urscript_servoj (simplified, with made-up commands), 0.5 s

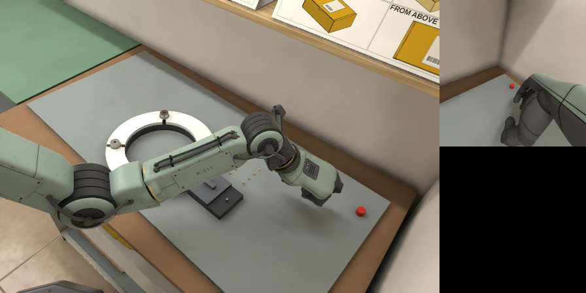R joints 31 33 78 -9 -71 42, 713 -378 846, 29 13 -95, 39 -92 -1, 23, tips 22 26 129, 23 84 131, 8 52 90, -14 48 80. Torso joints 578. Base. Camera 168 -549 1510, 53 45 -72, 68 -73 5
servoj([0.5435, 0.5728, 1.3640, -0.1500, -1.2442, 0.7349])
rq_move(204)
set_thumb([0.022, 0.026, 0.129])
set_index([0.023, 0.084, 0.131])
set_middle([0.008, 0.052, 0.090])
set_ring([-0.014, 0.048, 0.080])
set_torso([0.578])
set_base([0.000, 0.000, 0.0000])

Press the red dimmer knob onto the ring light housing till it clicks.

servoj([0.5117, 0.7941, 0.9248, -0.4448, -1.0996, 1.3041])
rq_move(213)
set_thumb([0.022, 0.029, 0.128])
set_index([0.023, 0.082, 0.130])
set_ring([-0.014, 0.049, 0.080])
set_base([0.000, 0.000, 0.0001])
